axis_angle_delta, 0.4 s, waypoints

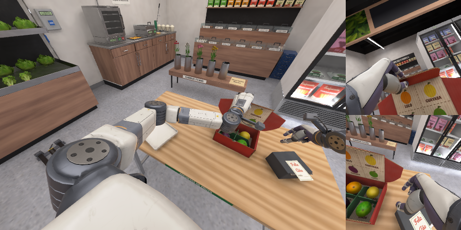R 723 -108 177, 5 38 -92, 100 -6 3, 23, tips 15 20 124, 15 73 125, 7 44 74, -10 40 66, -21 39 59. L 741 95 274, 86 -12 -49, -50 -20 -84, 0, tips 15 -38 124, 17 -52 125, 7 -45 63, -10 -43 55, -22 -42 51. Base. Head 43 42. Camera 111 57 630, 54 50 -67, 68 -73 0

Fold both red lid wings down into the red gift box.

right position: 5.9 -0.7 5.4; rotation: 0.88 -0.40 -0.27 10.9; gripper: 2.5; thumb: 0.0 -0.1 0.0; index: 0.0 0.1 0.0; middle: 0.0 0.0 -0.1; ring: 0.0 0.1 0.0; little: 0.0 0.0 0.0
left position: -3.5 1.4 2.2; rotation: -0.30 0.95 -0.09 3.2; gripper: 2.7; thumb: 0.0 2.0 0.0; index: -0.2 -2.4 0.0; middle: 0.0 -0.1 0.5; ring: 0.0 0.2 0.4; little: 0.1 0.2 0.4
